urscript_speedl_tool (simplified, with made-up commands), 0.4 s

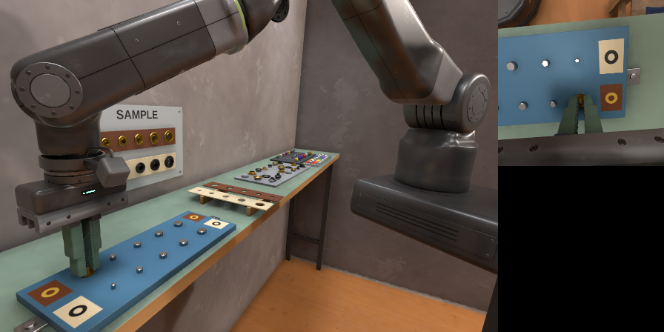R -214 216 317, 0 100 0, -47 0 -88, 8. Base. Camera 244, 1 22 98, 100 -5 0

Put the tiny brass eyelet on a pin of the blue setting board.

speedl(in_tool([-0.001, -0.001, 0.002, 0.01, 0.00, 0.00]), a=5)
rq_move(207)
set_base([0.000, 0.000, 0.000])
